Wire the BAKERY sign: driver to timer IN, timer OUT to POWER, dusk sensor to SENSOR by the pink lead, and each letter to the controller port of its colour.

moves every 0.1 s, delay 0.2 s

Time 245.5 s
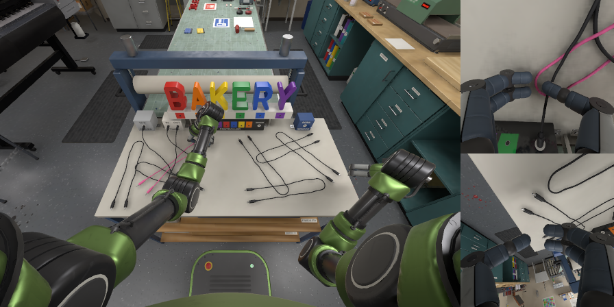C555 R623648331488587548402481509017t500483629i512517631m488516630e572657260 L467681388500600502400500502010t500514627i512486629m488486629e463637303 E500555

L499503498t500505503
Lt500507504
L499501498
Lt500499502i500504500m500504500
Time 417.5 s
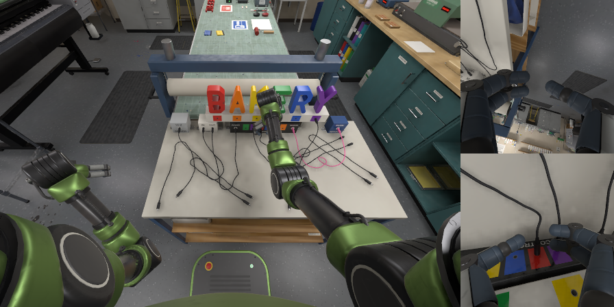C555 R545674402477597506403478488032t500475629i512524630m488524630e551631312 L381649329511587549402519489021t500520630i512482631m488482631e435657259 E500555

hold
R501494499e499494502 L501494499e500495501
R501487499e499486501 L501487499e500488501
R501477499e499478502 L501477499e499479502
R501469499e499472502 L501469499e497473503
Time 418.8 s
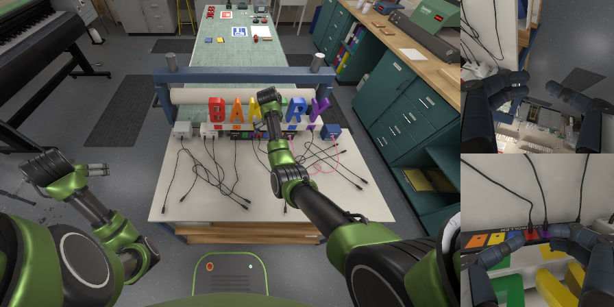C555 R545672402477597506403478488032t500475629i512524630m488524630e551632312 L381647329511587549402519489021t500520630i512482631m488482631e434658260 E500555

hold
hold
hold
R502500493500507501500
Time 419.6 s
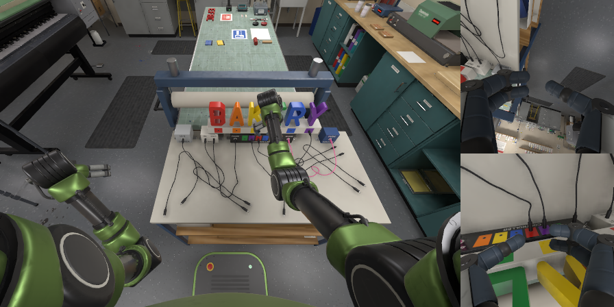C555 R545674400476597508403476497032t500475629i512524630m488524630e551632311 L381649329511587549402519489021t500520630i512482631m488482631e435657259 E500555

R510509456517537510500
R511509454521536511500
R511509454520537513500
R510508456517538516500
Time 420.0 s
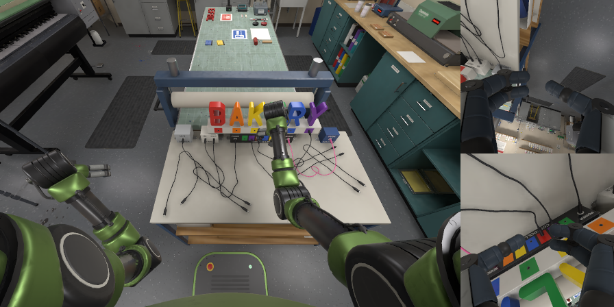C555 R548677389474592528412466531032t500475629i512524630m488524630e554642299 L381649329511587549402519489021t500520630i512482631m488482631e435657259 E500555

R509509459513539519500
R509509461510539520500
R508509463507540522500
R508508464504540522500
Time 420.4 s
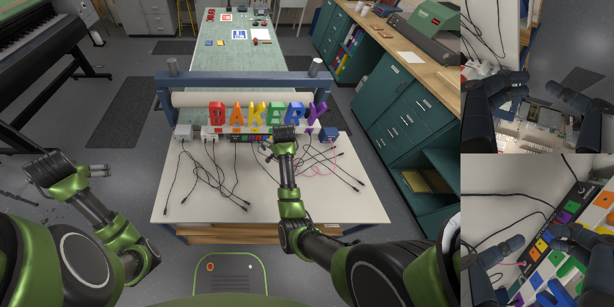C555 R551680377477580555438444555032t500475629i512524630m488524630e557654277 L381649329511587549402519489021t500520630i512482631m488482631e435657259 E500555

R508508465501540523500
R508507466499539523500
R508507467497539524500
R507507467494538524500
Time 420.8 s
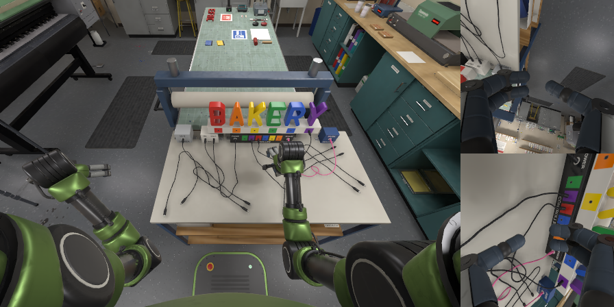C555 R553682366486573567481431570032t500475629i512524630m488524630e559658261 L381649329511587549402519489021t500520630i512482631m488482631e434657259 E500555

R507507468492538524500
R507508467490538523500
R508508467488538522500
R508508466486538521500
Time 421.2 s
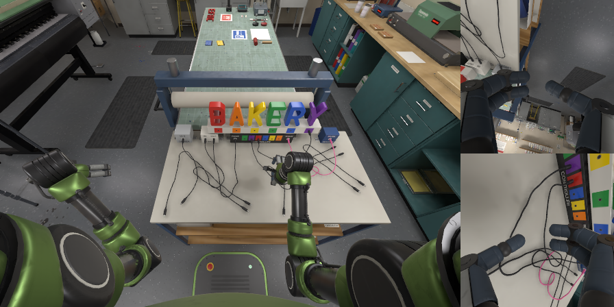C555 R556685356495574567529437572032t500475629i512524630m488524630e560660250 L381649330511587549402519489021t500520630i512482631m488482631e434657259 E500555

R508508466484538520500
R508510464482537519500
R509510463481537518500
R510511460479537517500
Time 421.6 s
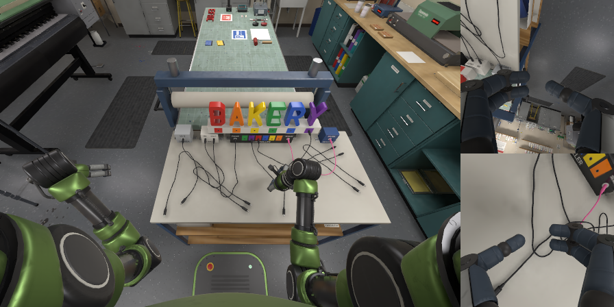C555 R558688345503583555569458559032t500475629i512524630m488524630e559660244 L381649330511587549402519489021t500520630i512482631m488482631e434657259 E500555

R510512459478537515500
R511514458476537513500
R511516457475536512500
R511518458474535510500
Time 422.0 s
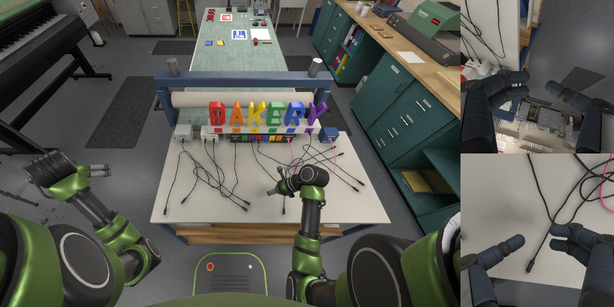C555 R562691333505594533593484532032t500475629i512524630m488524630e558659239 L381649330511587549402519489021t500520630i512482631m488482631e434657259 E500555

R510520459474533509500
R508520467478528506500
R506518476485522504500
R504513486492514502500
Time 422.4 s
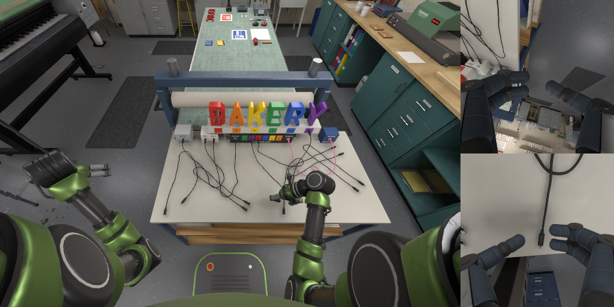C555 R565697319501600504600499497032t500475629i512524630m488524630e557659236 L381649330511587549402519489021t500520630i512482631m488482631e434657259 E500555

hold
hold
hold
hold
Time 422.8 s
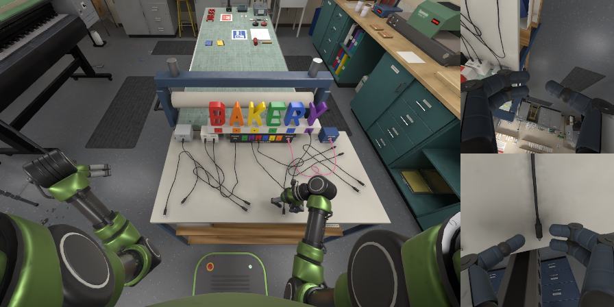C555 R566702314499600494598500481032t500475629i512524630m488524630e555659234 L381649330511587549402519489021t500520630i512482631m488482631e434657259 E500555

R501510497t500504500i500496500m500496500
R502519495t500505500i500495500m500495500
R502523495t500505500
R501520497t500501500i500499500m500499500
R501515498t500505498i500497499m500497499
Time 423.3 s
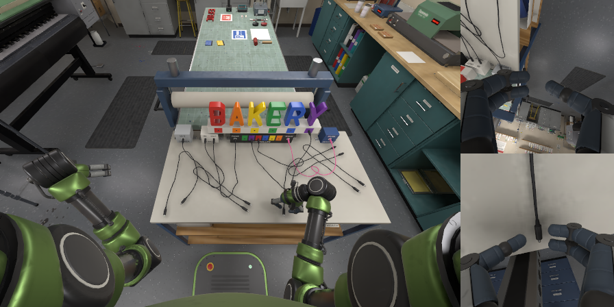C555 R566704314499600494598500481026t500478629i512521630m488521630e555659233 L381649330511587549402519489021t500520630i512482631m488482631e434657259 E500555

R500511498t500502499i500499500m500499500
R500508498t500506497i500496498m500496498
R500506498t500499502i500500501m500500501
hold
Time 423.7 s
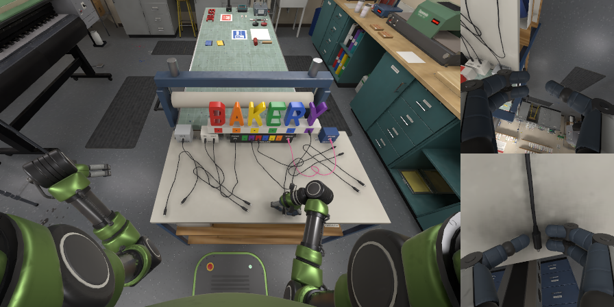C555 R566710313499600494598500481019t500482628i512518630m488518630e555659232 L381649330511587549402519489021t500520630i512482631m488482631e434657259 E500555

Rt500496503
R501505498t500495504
Rt500494505i500501503
Rt500494505i500502503
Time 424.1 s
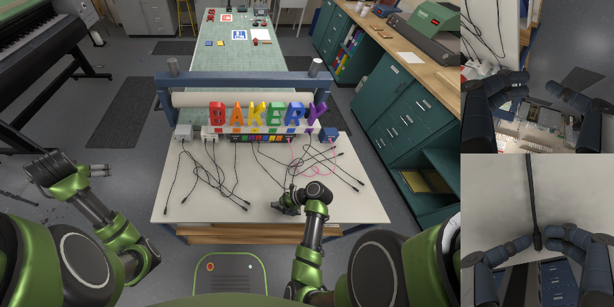C555 R567710314499600495598500481016t500484627i512517629m488517630e555659233 L381649330511587549402519489021t500520630i512482631m488482631e435657260 E500555

Rt500493505
Rt500493505i500503503
Rt500492505
Rt500499504i500498502m500496500
Rt500502502i500496501m500495500
Rt500503502m500495500
Rt500504501i500495500m500495500
Ri500496500m500495500
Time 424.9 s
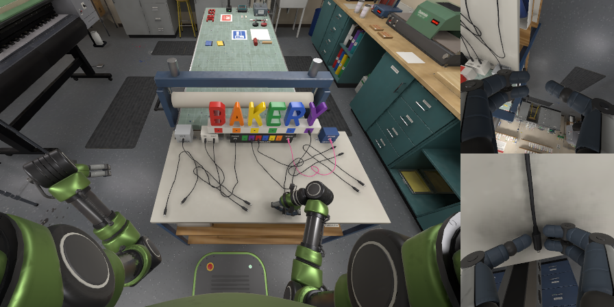C555 R567710314498600495598501481014t500484628i512515630m488515631e555659233 L381649330511587549402519489021t500520630i512482631m488482631e435657260 E500555

Rt500498502i500496501m500498500
Rt500500501i500499500m500499499
Rt500503499i500498499m500497498
Rt500505497i500498498m500496497
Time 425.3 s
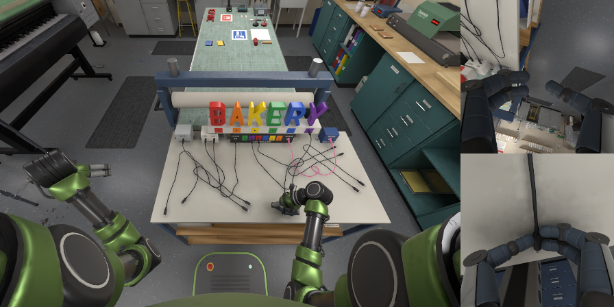C555 R567710314499600495598500481007t500487628i512511630m488512631e555659233 L381649330511587549402519489021t500520630i512482631m488482631e435657260 E500555

Rt500505498
hold
hold
R501502498
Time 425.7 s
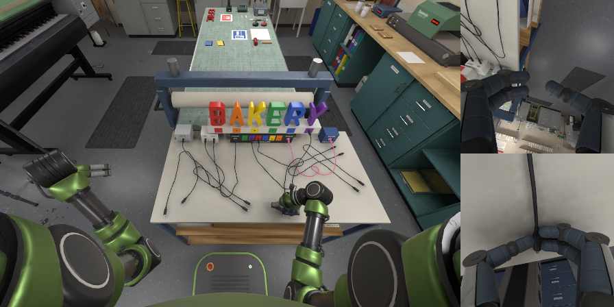C555 R567710313499600495598500481006t500488626i512510628m488511630e555659232 L381649330511587549402519489021t500520630i512482631m488482631e435657260 E500555

R501500499t500502500i500498500m500497499
R501497499t500502501i500499501m500498500
R501495499
Rt500501500
Rt500502499i500498499
hold
